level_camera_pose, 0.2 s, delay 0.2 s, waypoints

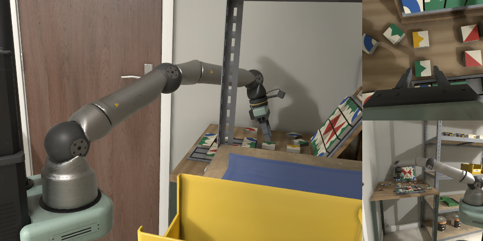R 347 401 1278, 32 94 -11, -31 0 -95, 56. Base. Camera 443, 1 27 96, 100 -3 0
R587600570532594489469500405056 B500500500

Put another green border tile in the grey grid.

R587604570533594489470500405056
